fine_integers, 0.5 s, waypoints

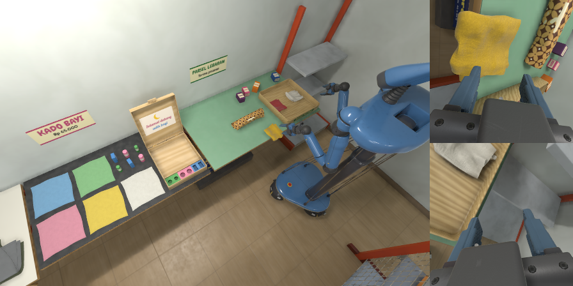R 505 -319 1034, 63 -14 -76, 50 -68 54, 64. L 406 244 951, 71 8 -70, 70 8 71, 60. Base. Camera -117 1347 2323, 43 -33 -84, -55 -83 5
50472,-31950,103403,24432,9784,8047,6355,40597,24365,95097,16664,18674,7795,6027,0,0,0

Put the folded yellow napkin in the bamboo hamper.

48158,-34946,103558,25963,6617,8654,7249,38205,25249,90240,16142,18152,8475,6027,-4,25,1
